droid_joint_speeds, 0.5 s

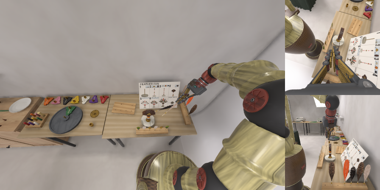R joints 13 3 21 97 24 80 35, 473 10 375, -23 46 -85, 85 53 6, 0. Torso joints 254. Base. Camera 51 204 939, 61 11 -79, 17 -98 0

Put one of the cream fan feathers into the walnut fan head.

[-0.05, -0.04, 0.02, 0.08, 0.28, -0.14, 0.50, 1.00, 0.000, 0.000, 0.000, 0.000]
